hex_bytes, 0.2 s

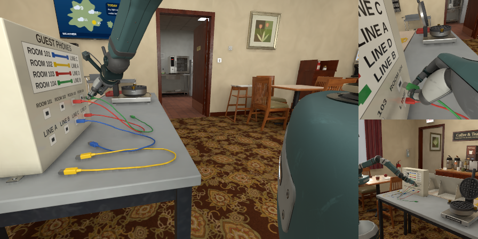R -363 101 690, -73 69 1, 1 0 100, 4, tips 16 32 124, 17 57 125, 7 45 63. Base. Camera 1023, 0 28 96, 100 0 0

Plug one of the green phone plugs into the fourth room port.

82181B81C83D7697D2FFF800800800800800800800800800800800800
